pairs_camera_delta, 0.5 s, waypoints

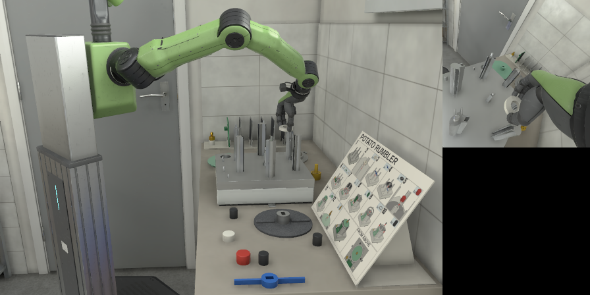R 227 -77 1414, 1 94 33, -28 -32 90, 38, tips 15 19 124, 24 72 125, 6 73 125, -10 42 56. Base. Camera 1360, -2 -95 -30

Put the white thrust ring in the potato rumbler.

position x=-69 y=+55 z=+55 rotation rx=-3.0 ry=-2.8 rz=-1.6 grip=-14 thumb thumb_x=+2 thumb_y=+22 thumb_z=-5 index index_x=-1 index_y=-11 index_z=-2 middle middle_x=+1 middle_y=-11 middle_z=-3 ring ring_x=+0 ring_y=+0 ring_z=+0 | base forward=+0 left=+0 turn_left=+0.0
